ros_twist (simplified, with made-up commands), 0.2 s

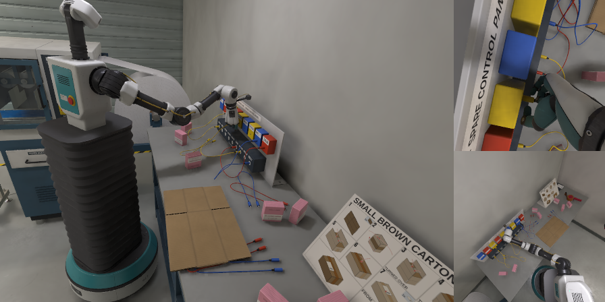R 594 -505 197, 70 22 -68, -55 -43 -71, 15, tips 16 26 107, 17 68 108, 6 43 72, -10 41 62, -21 38 57. Base. Camera -699 -1125 764, 79 40 -47, 50 -86 9

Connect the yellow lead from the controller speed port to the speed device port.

twist: {linear: {x: -0.006, y: -0.003, z: 0.009}, angular: {x: -0.05, y: -0.02, z: 0.00}}
gripper: {position: 0.013}
thumb: {thumb_x: 0.005, thumb_y: 0.004, thumb_z: 0.001}
index: {index_x: 0.000, index_y: 0.000, index_z: 0.000}
middle: {middle_x: 0.004, middle_y: -0.001, middle_z: 0.008}
ring: {ring_x: 0.000, ring_y: 0.000, ring_z: 0.008}
little: {little_x: 0.000, little_y: 0.000, little_z: 0.000}
cmd_vel: {linear: {x: 0.000, y: 0.000}, angular: {z: 0.00}}
